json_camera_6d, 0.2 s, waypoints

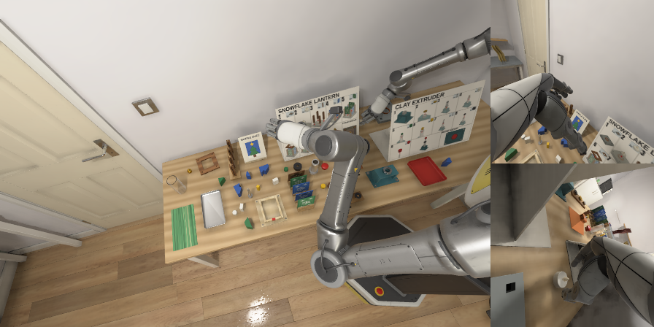R 664 -250 1221, -21 26 94, -58 74 -34, 33, tips 13 17 134, 17 85 135, 6 47 80, -10 43 71. L 150 -126 742, 18 -24 95, 97 18 -14, 104, tips 9 10 133, 25 -112 135, 7 -113 135, -11 -113 131. Base. Camera 1853, -15 -49 -86
{"right": {"position": [0.664, -0.250, 1.221], "rotation": [0.790, 0.613, 0.001, -0.577, 0.744, -0.336], "gripper": 0.033, "thumb": [0.013, 0.017, 0.134], "index": [0.017, 0.085, 0.135], "middle": [0.006, 0.047, 0.080], "ring": [-0.010, 0.043, 0.071]}, "left": {"position": [0.150, -0.126, 0.742], "rotation": [0.134, -0.954, -0.268, 0.974, 0.177, -0.141], "gripper": 0.104, "thumb": [0.009, 0.010, 0.133], "index": [0.025, -0.112, 0.135], "middle": [0.007, -0.113, 0.135], "ring": [-0.011, -0.113, 0.131]}, "base": [0.000, 0.000, 0.000]}

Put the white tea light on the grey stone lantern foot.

{"right": {"position": [0.659, -0.242, 1.246], "rotation": [0.790, 0.613, 0.001, -0.578, 0.745, -0.332], "gripper": 0.033, "thumb": [0.013, 0.017, 0.134], "index": [0.017, 0.085, 0.135], "middle": [0.006, 0.047, 0.080], "ring": [-0.010, 0.043, 0.072]}, "left": {"position": [0.150, -0.126, 0.742], "rotation": [0.134, -0.954, -0.269, 0.974, 0.177, -0.142], "gripper": 0.104, "thumb": [0.009, 0.010, 0.133], "index": [0.025, -0.112, 0.135], "middle": [0.007, -0.113, 0.135], "ring": [-0.011, -0.113, 0.131]}, "base": [0.000, 0.000, 0.000]}
